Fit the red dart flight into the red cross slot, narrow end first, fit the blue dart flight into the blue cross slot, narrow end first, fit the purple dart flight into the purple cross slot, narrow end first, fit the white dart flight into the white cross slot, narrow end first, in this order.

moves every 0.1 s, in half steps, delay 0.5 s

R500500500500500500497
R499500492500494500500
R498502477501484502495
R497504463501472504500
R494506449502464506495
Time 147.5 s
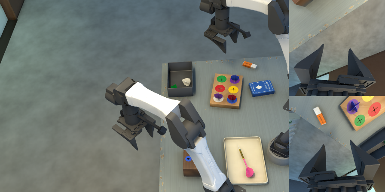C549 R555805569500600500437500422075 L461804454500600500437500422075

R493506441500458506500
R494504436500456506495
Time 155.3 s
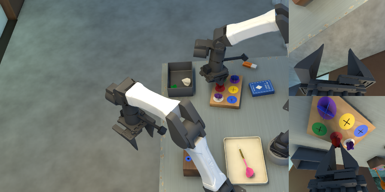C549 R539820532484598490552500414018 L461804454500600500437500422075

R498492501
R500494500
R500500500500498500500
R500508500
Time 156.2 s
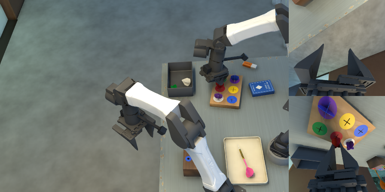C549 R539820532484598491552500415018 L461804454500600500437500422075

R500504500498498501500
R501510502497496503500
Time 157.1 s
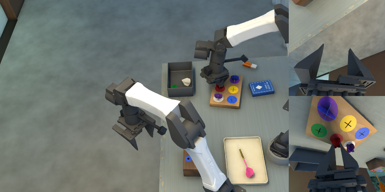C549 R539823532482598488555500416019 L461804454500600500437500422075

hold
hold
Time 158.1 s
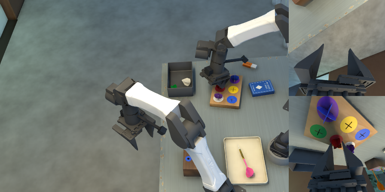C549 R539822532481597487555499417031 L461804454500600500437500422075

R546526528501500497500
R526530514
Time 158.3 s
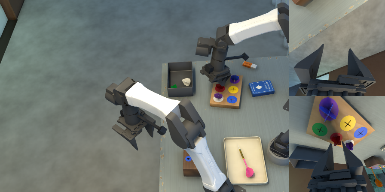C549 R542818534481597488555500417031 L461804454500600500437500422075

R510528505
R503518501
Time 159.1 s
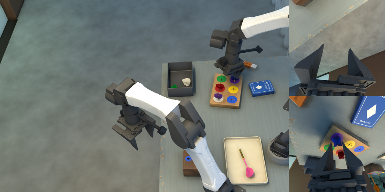C549 R556822543484598490555501417031 L461804454500600500437500422075

R500506500500504500500
R500504500500502500497
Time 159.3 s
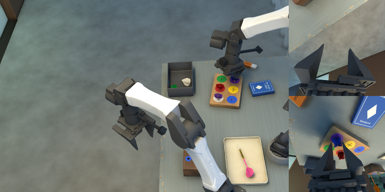C549 R556823543484598490555501417031 L461804454500600500437500422075

hold
R500500500500502500497
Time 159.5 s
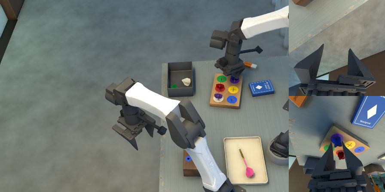C549 R556823543484598490555501416028 L461804454500600500437500422075

hold
R500500500500500500497
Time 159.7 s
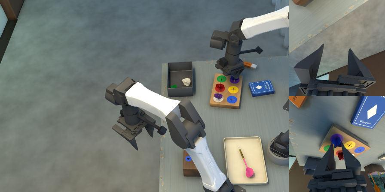C549 R556823543484598490554500416025 L461804454500600500437500422075

hold
R500498500
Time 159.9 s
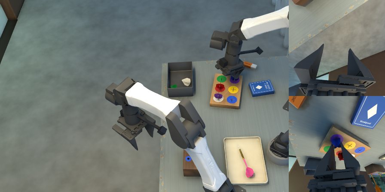C549 R556824543484598490554500416022 L461804454500600500437500422075

R500486500
R500470494
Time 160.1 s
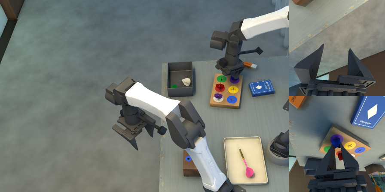C549 R556823543484598490553500415019 L461804454500600500437500422075

R494462472
R488466443
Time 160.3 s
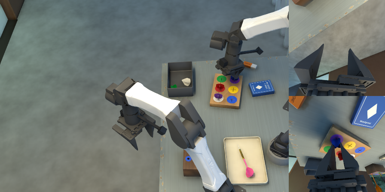C549 R556823542484598490553500415018 L461804454500600500437500422075

R479476412500498500500
R475488394
R473496395500496500500
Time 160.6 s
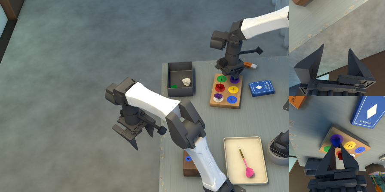C549 R556822542484598490553500415018 L461804454500600500437500422075

R476504409
R485512440
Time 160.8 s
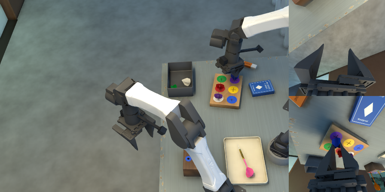C549 R555818539484598490554501416018 L461804454500600500437500422075

R493516469
R498512488
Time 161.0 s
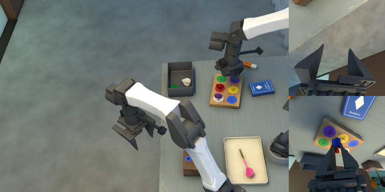C549 R553816531484598490554501416018 L461804454500600500437500422075

hold
hold
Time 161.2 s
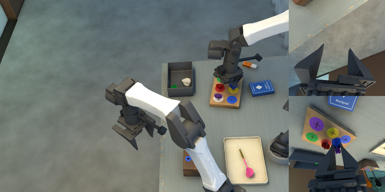C549 R551816521484598490555500417018 L461804454500600500437500422075

hold
R499506503502498499500
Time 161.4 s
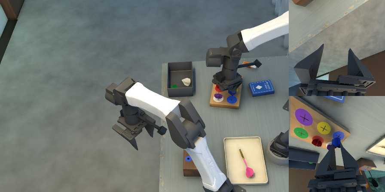C549 R549818516484598490555500417018 L461804454500600500437500422075

R499510503
R498510501
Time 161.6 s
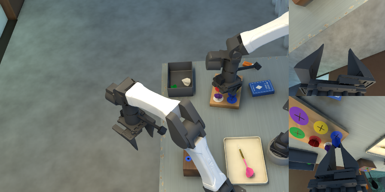C549 R549818515484598490555500417018 L461804453500600500437500422075

hold
hold
hold
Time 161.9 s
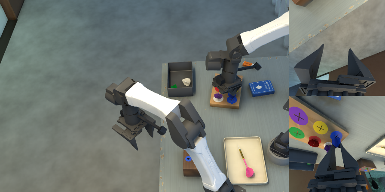C549 R549819515484598490556500417018 L461804454500600500437500422075

R500500500500502500500
R498502501500504500500
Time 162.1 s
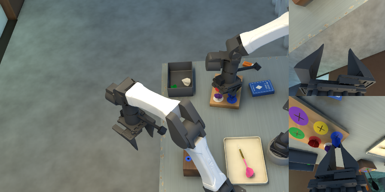C549 R549819515484598490556501417018 L461804454500600500437500422075

R498506501
R499510498
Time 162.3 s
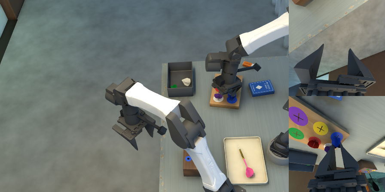C549 R549820515484598490556500417018 L461804454500600500437500422075

R500508500
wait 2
R500506500501500502500
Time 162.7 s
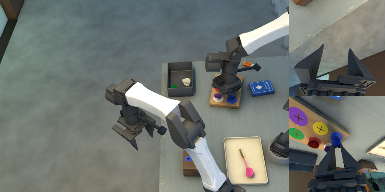C549 R549820515484598490555500417018 L461804454500600500437500422075

R500512500501500504500
R502514499502500506500
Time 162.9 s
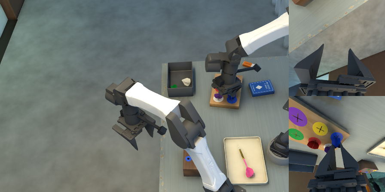C549 R549821515484598490555500416018 L461804454500600500437500422075

R502512499502500506512
R502508499
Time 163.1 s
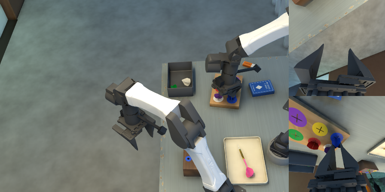C549 R549821515484598490555500416018 L461804454500600500437500422075

R500506500
hold
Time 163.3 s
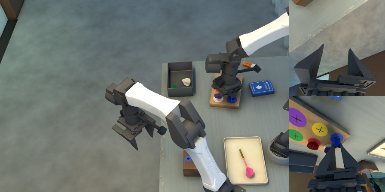C549 R549822515483598490555501416018 L461804454500600500437500422075

hold
hold
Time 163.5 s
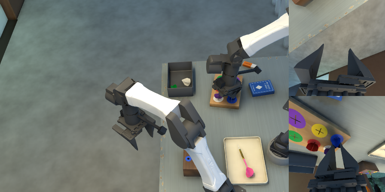C549 R549823515481598491555503416020 L461804454500600500437500422075

R498488501
R496474501
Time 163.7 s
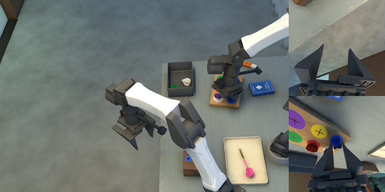C549 R549824515481598491555503417030 L461804454500600500437500422075

R482460504
R465458508499500498500
R445474513499498496500
R436498517500498494500
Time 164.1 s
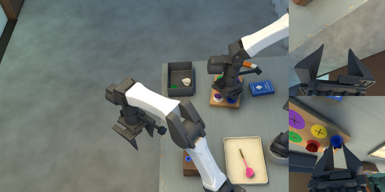C549 R549823515481598491555503417030 L461804454500600500437500422075

R448518515
R467528510499500496500
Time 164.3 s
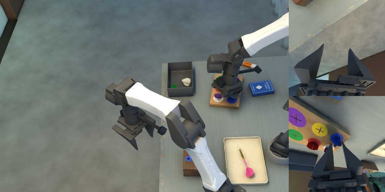C549 R548820515481598491555503416030 L461804454500600500437500422075

R486528503
R494524500
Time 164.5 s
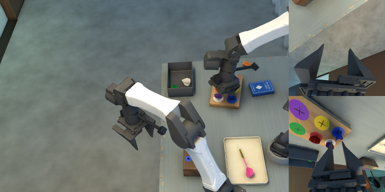C549 R543817516482598491555502417030 L461804454500600500437500422075

R498516501
hold
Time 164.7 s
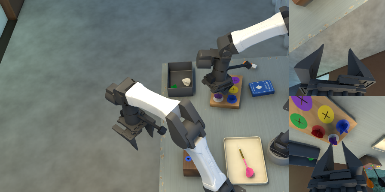C549 R538818518483598491556502417030 L461804454500600500437500422075

hold
hold
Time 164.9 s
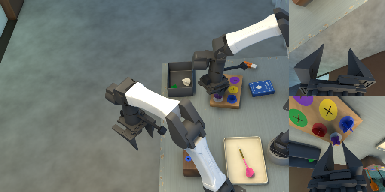C549 R536821518485598490555500417030 L461804453500600500437500422075

R498504501500496500497
R496506501502492499500
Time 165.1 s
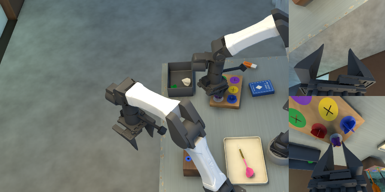C549 R536822518485598490555500417030 L461804454500600500437500422075

R496506501500492500497
hold
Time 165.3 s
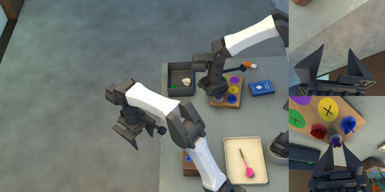C549 R536822518484598490555501417030 L461804454500600500437500422075

R498500501501498502497
hold
R500500500500500500497
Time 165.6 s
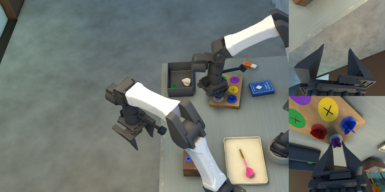C549 R536823518485598490557501418027 L461804454500600500437500422075

R500500500
R500500500500500500497
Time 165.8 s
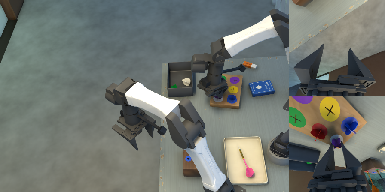C549 R536823519485598490558501419025 L461804454500600500437500422075

hold
hold
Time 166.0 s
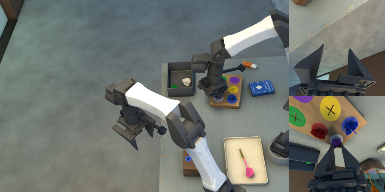C549 R535823519485598490559501419022 L461804454500600500437500422075

R500498500
R500484500
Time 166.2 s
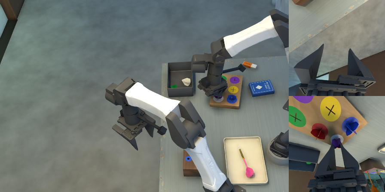C549 R536823519485598490559501419020 L461804454500600500437500422075

R503468501
R506452506
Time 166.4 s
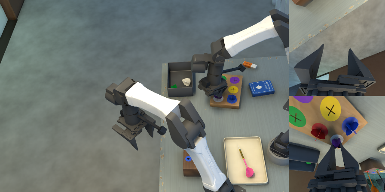C549 R535823519485598490559501419019 L461804454500600500437500422075

R514442514
R533448537
R553458559500502500500
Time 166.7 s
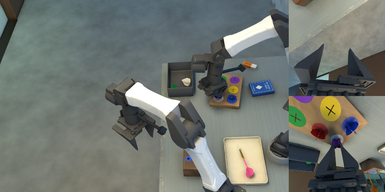C549 R535822519485598490559501419018 L461804454500600500437500422075

R568478577500504500500
R575494584500504500500
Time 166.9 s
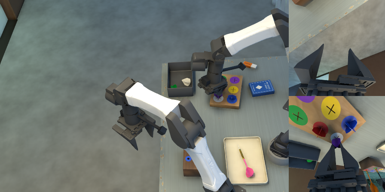C549 R536818519485598490559501419018 L461804454500600500437500422075

R568512577500504500500
R557524564
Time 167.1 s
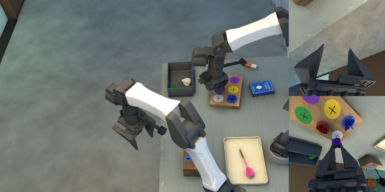C549 R538813522485598490559501419018 L461804454500600500437500422075

R538534541498502501500
R523536523
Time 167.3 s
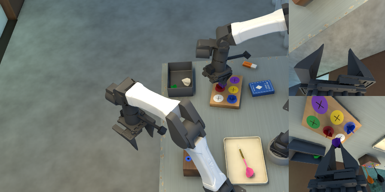C549 R544810529484598491558501418018 L461804453500600500437500422075

R512532510
R506526504500500500500
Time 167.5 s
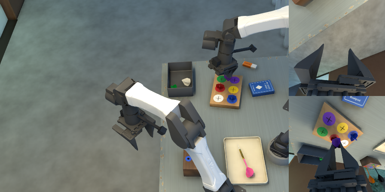C549 R549811535484598491557502418018 L461804454500600500437500422075

R502516499
hold
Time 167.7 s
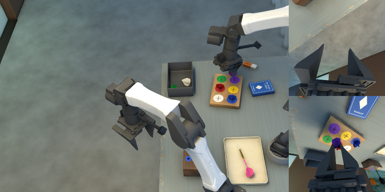C549 R555814541484598491556501417018 L461804454500600500437500422075

hold
hold
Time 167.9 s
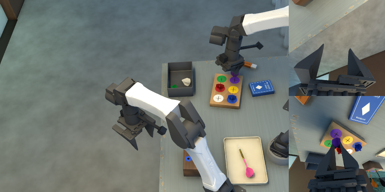C549 R556817542484598491555501417018 L461804454500600500437500422075

R498504501
R496506501500502500500
